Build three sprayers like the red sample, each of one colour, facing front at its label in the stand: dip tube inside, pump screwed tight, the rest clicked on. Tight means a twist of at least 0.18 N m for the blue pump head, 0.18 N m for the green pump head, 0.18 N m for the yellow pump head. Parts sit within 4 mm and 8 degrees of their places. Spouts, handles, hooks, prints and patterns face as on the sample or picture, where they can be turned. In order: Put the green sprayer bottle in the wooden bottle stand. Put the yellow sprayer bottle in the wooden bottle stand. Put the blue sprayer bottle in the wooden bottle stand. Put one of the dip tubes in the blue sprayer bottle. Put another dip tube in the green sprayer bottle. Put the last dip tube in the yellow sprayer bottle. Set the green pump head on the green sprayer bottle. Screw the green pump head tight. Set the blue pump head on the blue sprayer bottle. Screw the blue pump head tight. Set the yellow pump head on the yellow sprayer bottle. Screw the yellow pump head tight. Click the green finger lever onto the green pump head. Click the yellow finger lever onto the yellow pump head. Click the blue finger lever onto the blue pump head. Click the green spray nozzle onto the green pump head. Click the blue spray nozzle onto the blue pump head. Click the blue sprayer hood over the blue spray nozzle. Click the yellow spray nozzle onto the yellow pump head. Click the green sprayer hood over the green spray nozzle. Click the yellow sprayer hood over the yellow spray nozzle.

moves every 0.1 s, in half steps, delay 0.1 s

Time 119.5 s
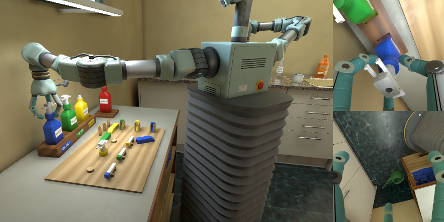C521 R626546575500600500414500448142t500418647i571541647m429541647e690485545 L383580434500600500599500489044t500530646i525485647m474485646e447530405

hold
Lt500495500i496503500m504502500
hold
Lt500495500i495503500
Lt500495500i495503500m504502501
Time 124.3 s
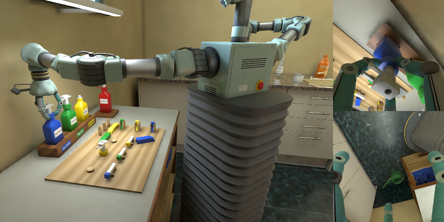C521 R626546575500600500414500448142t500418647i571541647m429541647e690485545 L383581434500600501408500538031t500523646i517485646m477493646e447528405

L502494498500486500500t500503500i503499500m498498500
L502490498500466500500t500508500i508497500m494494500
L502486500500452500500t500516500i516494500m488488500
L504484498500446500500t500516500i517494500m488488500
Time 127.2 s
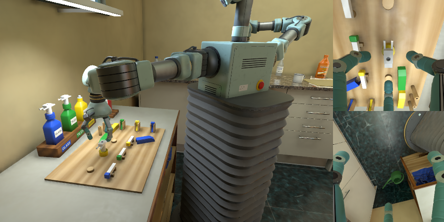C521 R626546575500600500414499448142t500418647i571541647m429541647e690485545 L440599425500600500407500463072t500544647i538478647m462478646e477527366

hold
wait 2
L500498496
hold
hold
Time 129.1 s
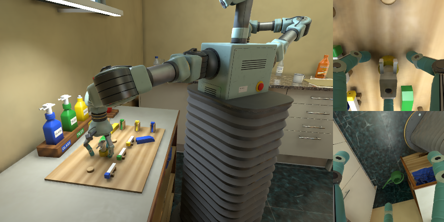C521 R626546575500600500414500448142t500418647i571541647m429541647e690486544 L440617424500600500407500463071t500544647i538478647m462478646e474533368

Lt500495500i496503500m504502500
Lt500496500i496502500m504502500
Lt500496500i496502500m504502500
Lt500495500i496502500m504502500
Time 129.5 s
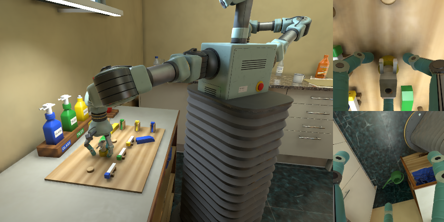C521 R626546575500600500414500448142t500418647i571541647m429541647e690486544 L440617424500600500407500463058t500536646i532482647m468481646e474533368

Lt500495500i496502500m504502500
Lt500496500i496502500m504502500
Lt500495500i496502500m504502500
Lt500496500i496502500m504503500
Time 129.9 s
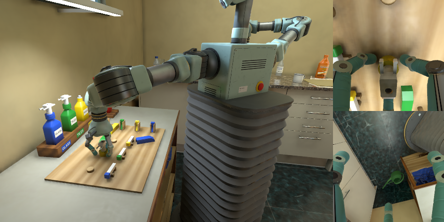C521 R626546575500600500414500448142t500418647i571541647m429541647e690486544 L440617424500600500407500463047t500530646i527484647m472484646e474533368

Lt500496500i496503500m504503500
Lt500496500i496503500m504502500
Lt500496500i496503500m504502500
Lt500496500i496502500m504502500
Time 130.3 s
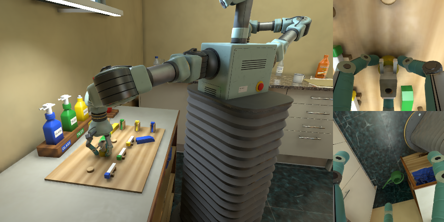C521 R626546575500600500414500448142t500418647i571541647m429541647e690486544 L440617424500600500407500463037t500525646i523487647m476486646e474533368

Lt500496500i496502500m504502500
Lt500500501i499500500m500501500
Lt500495498i492504497m507505497
Lt500489495i485508493m514509493
Lt500485493i481511490m520511490
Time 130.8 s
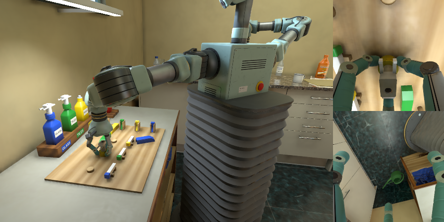C521 R626546575500600500414500448142t500418647i571541647m429541647e690486544 L440617424500600500407500463032t500523647i521488647m478487647e474533368

hold
L500478502m518510491
L498444506e504490496
L488418526500496500500e490492508
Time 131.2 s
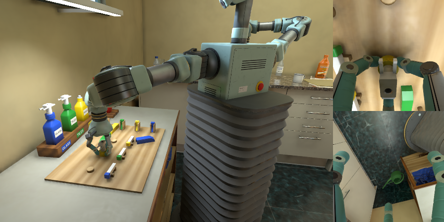C521 R626546575500600500414500448142t500418647i571541647m429541647e690486544 L440615424500600500407500463030t500522646i520489646m479488646e475532368

L473414556500492500500
L457420589500488500500
L447426607500484500500
L443428613500484500500
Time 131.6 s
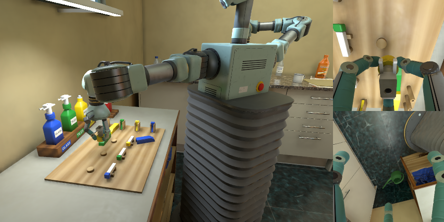C521 R626546575499600500414499448142t500418647i571541647m429541647e690486544 L434600436500600500409500458030t500522646i520489646m479488646e465530377

L443428613500482500500
L445428613500484500500
L445428613500484500500
L441430613500484502500
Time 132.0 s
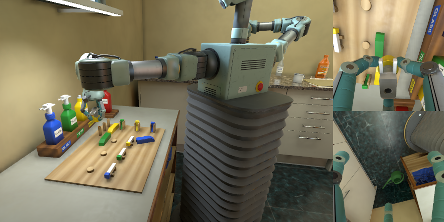C521 R626546575500600500414500448142t500418647i571541647m429541647e690486544 L424589455500600500414500449030t500522646i520489646m479488646e454528391

L437434613500482502500
L427442609500484502500e458472632
L417450605500486500500e466468640
L409462593500486502500e478468638
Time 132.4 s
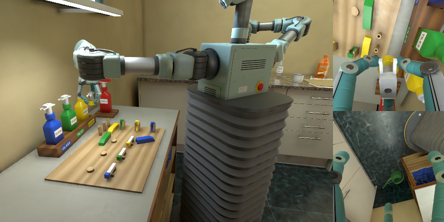C521 R626546575500600500414500448142t500418647i571541647m429541647e690486544 L412577476501600500420500440030t500522646i520489646m479488646e444525414

L411476579500488502500
L417486563500490502500i483512490
L433492547500494502500
L450498529500496502500
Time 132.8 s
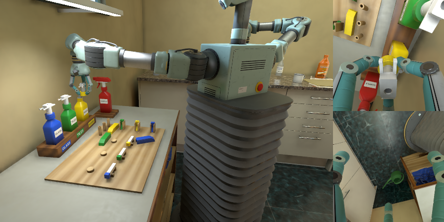C521 R626546575500600500414499448142t500418647i571541647m429541647e690486544 L393571494501600500426501433030t500522646i520489646m479488646e441519445

L472498512
L490498502t500488495i485509493m515508493
Lt500491496i488508494m512506495
hold
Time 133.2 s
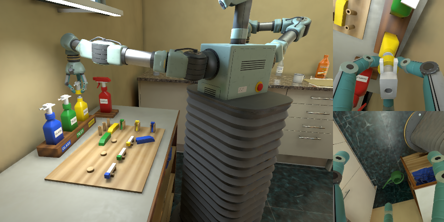C521 R626546575500600500414500448142t500418647i571541647m429541647e690486544 L388571497501600500426500432030t500522646i520489646m480488646e442518452

hold
Lt500490496i488507494
hold
hold
L504498498
